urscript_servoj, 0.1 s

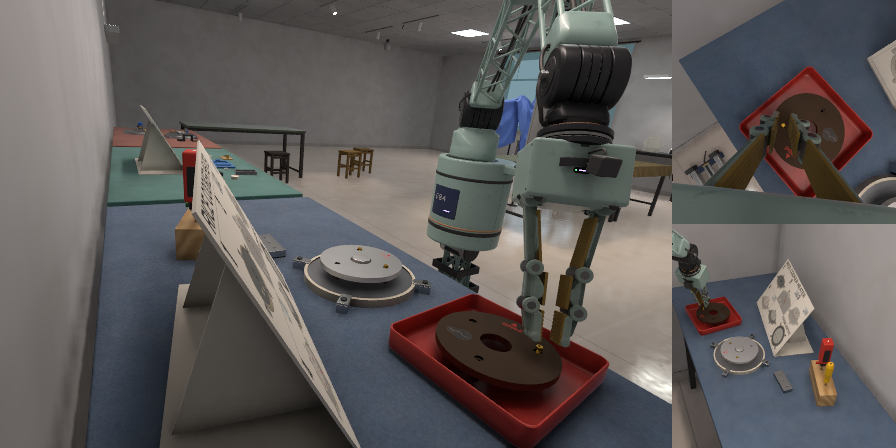R joints -48 56 77 0 27 0, 740 780 82, 23 25 -94, 74 -67 0, 21. Torso joints 157. Camera 1217 1007 336, -49 -82 -30, -87 49 8
servoj([-0.8326, 0.9804, 1.3447, -0.0028, 0.4660, 0.0039])
rq_move(225)
set_torso([0.157])

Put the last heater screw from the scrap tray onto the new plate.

servoj([-0.8322, 0.9842, 1.3426, -0.0014, 0.4648, 0.0025])
